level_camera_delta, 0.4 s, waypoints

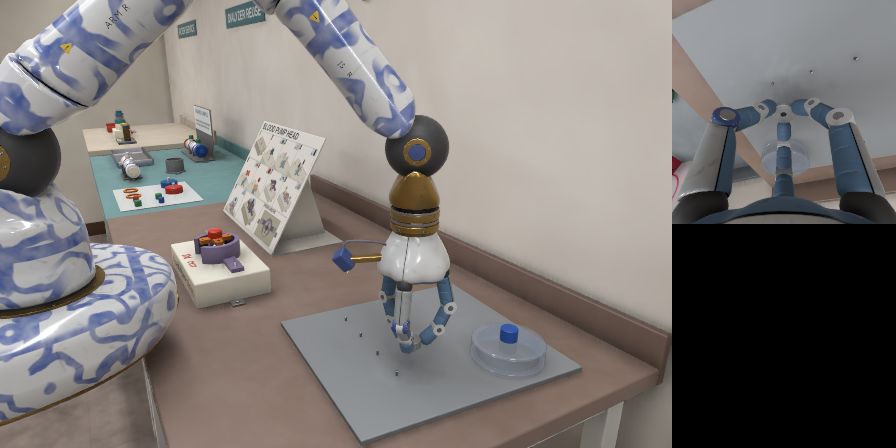R 94 353 590, 0 100 0, 40 0 92, 21, tips 0 -18 147, 16 9 147, -16 9 146. Base. Camera 411, -1 31 95, 100 2 0

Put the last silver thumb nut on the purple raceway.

R436490556500465500485t500508496i493495496m508495496
